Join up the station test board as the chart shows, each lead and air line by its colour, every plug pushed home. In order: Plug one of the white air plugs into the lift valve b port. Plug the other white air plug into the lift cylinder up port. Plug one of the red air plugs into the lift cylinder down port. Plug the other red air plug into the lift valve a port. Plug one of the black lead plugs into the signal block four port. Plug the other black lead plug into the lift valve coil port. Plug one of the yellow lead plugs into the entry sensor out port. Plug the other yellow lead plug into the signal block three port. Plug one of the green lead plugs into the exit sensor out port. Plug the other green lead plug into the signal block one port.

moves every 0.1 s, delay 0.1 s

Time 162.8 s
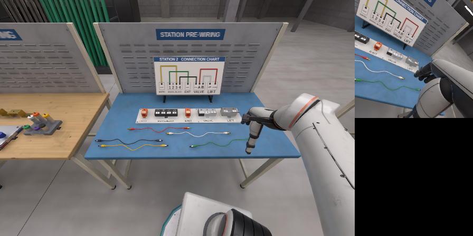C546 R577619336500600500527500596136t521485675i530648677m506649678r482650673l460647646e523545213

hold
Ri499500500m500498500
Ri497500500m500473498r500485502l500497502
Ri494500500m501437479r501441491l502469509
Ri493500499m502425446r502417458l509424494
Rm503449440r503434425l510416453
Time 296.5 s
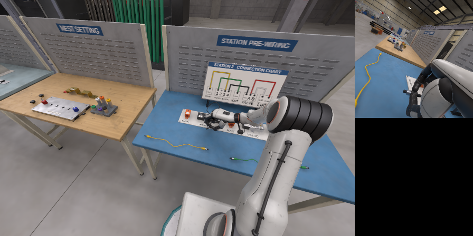C547 R557674396463591520429458556000t524551654i527578656m509564589r485560580l469559572e572560305

R558494502525519484500r500501499
R557496503522517479500
R556496505519516475500
R556495506516516473500
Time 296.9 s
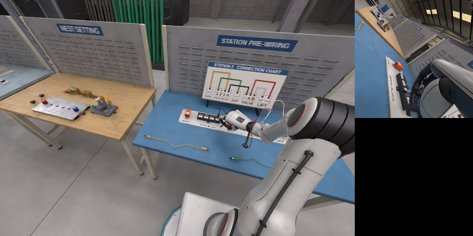C546 R584671399494582558433454558000t524551654i528578656m509564589r486561579l469559572e575553294

R556495506513515470500
R556495507509514469500
R553497508505512469500
R552498510503511469500
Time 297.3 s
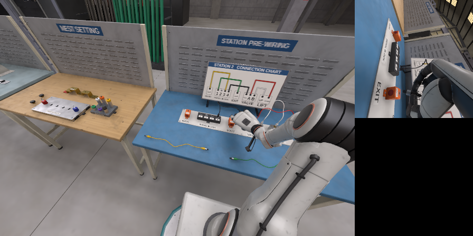C546 R611669403539563567430473566000t524551654i528578656m509564589r486561579l469559572e575551291

R545502514501509475500
R538508519500507482500
R528515523499504490500t504523488i503478487
R519518525499502495500
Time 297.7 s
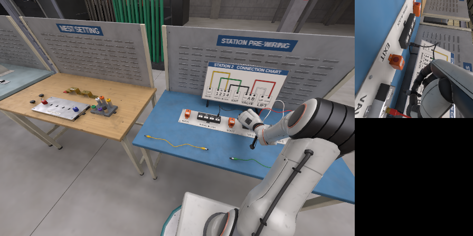C546 R631670410563546562432495573000t524551654i528578656m509564589r486561579l469559572e577555295

R511515521
R506511515
R502506508501500500500
hold
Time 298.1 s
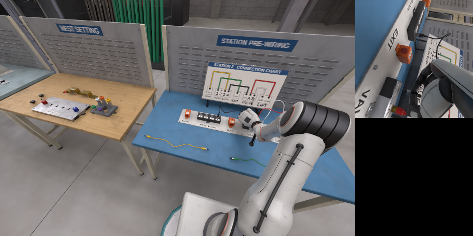C547 R636676417565545561433497574000t524551654i526578657m509564589r486561579l469559572e581563302

Rt503522489i504479487
Rt503518492i503483491m500500498r500501498l500501499
Rt502513494i502487493m500501497l500501498
R500499500t502512495i500488494m500500499l500500499
